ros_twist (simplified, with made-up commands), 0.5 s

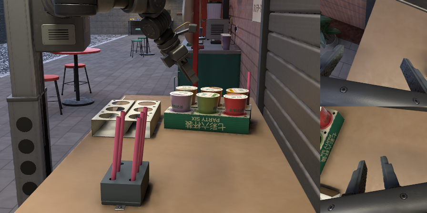R 481 -425 263, 56 14 -82, 21 -98 -3, 26. L 534 450 307, 61 -5 -79, -9 -100 0, 104. Base. Camera 252 -1611 469, 10 97 -24, 99 -11 0

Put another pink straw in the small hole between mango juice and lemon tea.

right_twist: {linear: {x: -0.176, y: -0.219, z: 0.010}, angular: {x: -0.01, y: 0.04, z: -0.26}}
right_gripper: {position: 0.026}
left_twist: {linear: {x: 0.000, y: 0.000, z: 0.000}, angular: {x: 0.00, y: 0.00, z: 0.00}}
left_gripper: {position: 0.104}
cmd_vel: {linear: {x: 0.000, y: 0.000}, angular: {z: 0.000}}
